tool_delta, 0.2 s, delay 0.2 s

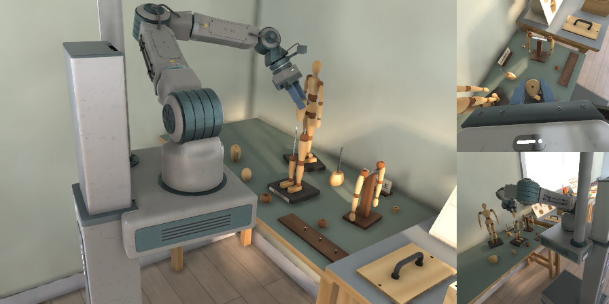R 250 383 1230, 55 79 -28, -45 0 -89, 30. Base. Camera 703, 2 41 91, 100 -4 0

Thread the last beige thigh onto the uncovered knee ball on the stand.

R486487501502499498491
